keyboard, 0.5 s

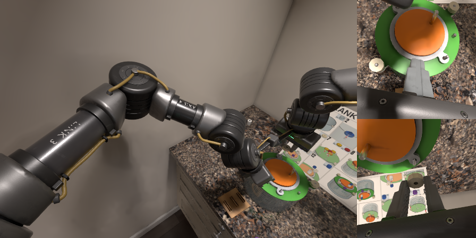R 393 491 375, 27 94 21, -61 -1 79, 24. L 281 515 284, 62 77 17, 26 0 -97, 0. Base. Camera 675, 0 69 72, 100 0 0

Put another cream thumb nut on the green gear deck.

R> a1 f28 x24
